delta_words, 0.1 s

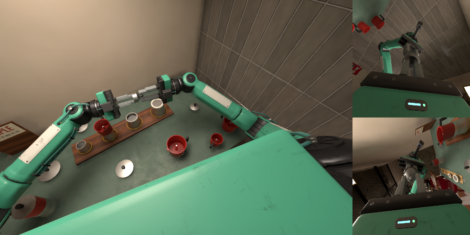R -138 406 390, -93 0 -37, 7 98 -18, 25. L -172 404 375, 93 -3 36, -24 -80 55, 11. Base. Camera 718, 0 82 57, 100 0 0

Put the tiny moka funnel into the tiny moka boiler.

R right 2 tipaway 0 L left 2 down 1 near 1 open 2 B500500500
